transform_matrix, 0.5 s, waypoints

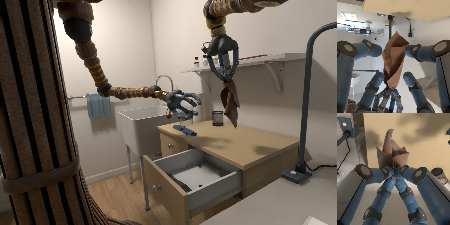R 627 -227 496, 26 0 -97, 59 79 16, 10, tips 0 -15 179, 12 0 179, 0 15 179, -9 2 179. L 563 -63 337, 40 -85 -34, 54 52 -67, 64, tips 0 41 179, 42 0 179, 0 -42 179, -42 0 179. Base. Camera 0 -781 494, 48 86 -18, 86 -50 -7
right matrix: -0.765 0.591 0.258 0.627 0.611 0.791 -0.001 -0.227 -0.205 0.157 -0.966 0.496; gripper: 0.010; thumb: 0.000 -0.015 0.179; index: 0.012 0.000 0.179; middle: 0.000 0.015 0.179; ring: -0.009 0.002 0.179
left matrix: -0.746 0.537 0.395 0.563 -0.079 0.518 -0.852 -0.063 -0.662 -0.666 -0.344 0.337; gripper: 0.064; thumb: 0.000 0.041 0.179; index: 0.042 0.000 0.179; middle: 0.000 -0.042 0.179; ring: -0.042 0.000 0.179
base: 0.000 0.000 0.000

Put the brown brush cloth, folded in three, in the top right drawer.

right matrix: -0.737 0.625 0.258 0.628 0.646 0.764 -0.004 -0.227 -0.200 0.164 -0.966 0.496; gripper: 0.000; thumb: 0.000 -0.002 0.171; index: -0.006 0.000 0.168; middle: 0.000 -0.005 0.168; ring: 0.009 0.000 0.167
left matrix: -0.746 0.537 0.395 0.563 -0.078 0.518 -0.852 -0.063 -0.662 -0.666 -0.344 0.337; index: 0.041 0.000 0.179
